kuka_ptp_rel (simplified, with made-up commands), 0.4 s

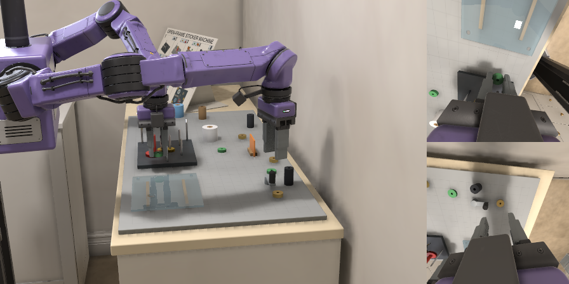R joints 108 40 66 51 -37 -109 34, 637 -390 128, 0 0 -100, 17 -99 0, 46. L joints 118 -15 67 79 -32 -81 12, 388 -166 74, 0 -1 -100, -100 4 0, 24. Torso joints 673. Base. Camera 230 -1585 574, 20 93 -32, 98 -22 -2

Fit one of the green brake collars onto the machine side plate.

R: PTP_REL {A1 -0.11, A2 -0.26, A3 0.01, A4 -0.35, A5 0.07, A6 -0.07, A7 -0.05}
L: PTP_REL {A1 0.99, A2 8.76, A3 1.07, A4 0.15, A5 2.04, A6 -7.15, A7 -5.91}
L: GRIP(15.5)
